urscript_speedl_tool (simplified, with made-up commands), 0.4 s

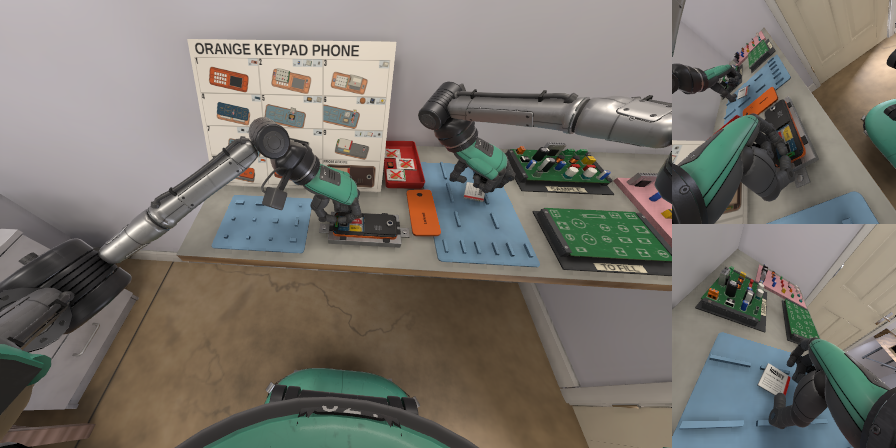R 320 401 405, 17 98 2, 90 -15 -41, 27, tips 16 18 106, 16 77 107, 6 43 75, -10 40 66, -22 39 60. L 1 409 309, 1 100 1, -100 1 1, 0, tips 18 -36 107, 19 -52 108, 6 -44 65, -10 -42 58, -22 -41 53. Base. Head 5 46. Camera 429, -1 80 59, 100 1 0

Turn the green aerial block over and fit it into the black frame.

right: speedl(in_tool([0.000, 0.000, 0.000, 0.00, 0.00, 0.00]), a=5)
right: rq_move(182)
right: set_thumb([0.000, 0.000, 0.000])
right: set_index([0.000, 0.000, 0.000])
right: set_middle([0.000, 0.000, 0.000])
right: set_ring([0.000, 0.000, 0.000])
right: set_little([0.000, 0.000, 0.000])
left: speedl(in_tool([0.006, 0.000, -0.001, 0.00, 0.00, 0.00]), a=5)
left: rq_move(255)
left: set_thumb([0.000, 0.000, 0.000])
left: set_index([0.000, 0.000, 0.000])
left: set_middle([0.000, 0.000, 0.000])
left: set_ring([0.000, 0.000, 0.000])
left: set_little([0.000, 0.000, 0.000])
set_base([0.000, 0.000, 0.000])
set_head([0.00, 0.00])
